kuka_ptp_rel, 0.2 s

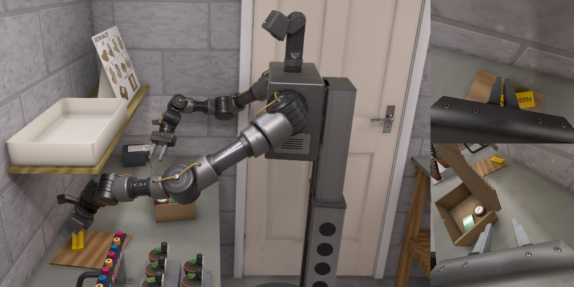R joints 49 32 -41 78 -70 -1 39, 607 -156 135, 19 73 -65, 96 -27 -2, 40. L joints 56 25 -45 44 -35 -37 70, 786 375 64, 61 8 -79, 14 -99 0, 7. Torso joints 800. Camera 141 1475 871, 11 -92 -37, -99 -13 1

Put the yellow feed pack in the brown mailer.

R: PTP_REL {A1 -0.06, A2 0.03, A3 0.04, A4 0.20, A5 0.00, A6 -0.07, A7 0.11}
L: PTP_REL {A1 -1.72, A2 -0.80, A3 -0.89, A4 -1.39, A5 3.08, A6 1.66, A7 -1.24}
L: GRIP(8.5)
